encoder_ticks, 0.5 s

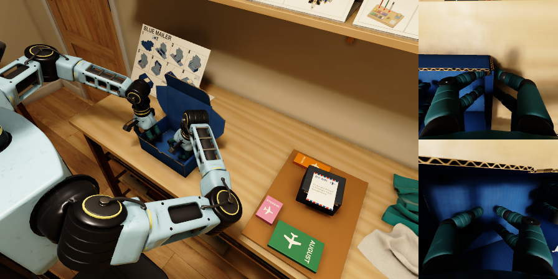R joints 54 27 -63 89 -109 79 142, 490 -29 21, 0 38 -93, 0 93 38, 19, tips 19 -15 129, 19 20 131, -19 20 131, -19 -15 129. L joints 90 34 -106 99 -93 75 155, 459 111 31, 0 0 -100, 2 100 0, 9, tips 18 12 128, 19 -13 128, -19 -13 128, -19 11 128. Torso joints 656. Base. Camera 41 -485 743, 57 40 -72, 59 -81 2
2660,2357,1331,3066,810,2947,3665,19,19,-15,129,19,20,131,-19,20,131,-19,-15,129,3067,2433,846,3177,990,2896,3812,9,18,12,128,19,-13,128,-19,-13,128,-19,11,128,656,0,0,2048

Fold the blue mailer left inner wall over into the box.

2705,2351,1354,3109,833,3006,3728,27,18,-21,131,19,22,132,-19,22,131,-19,-22,132,3069,2434,846,3180,991,2897,3811,7,18,12,129,19,-9,127,-19,-9,127,-19,8,127,656,0,0,2048
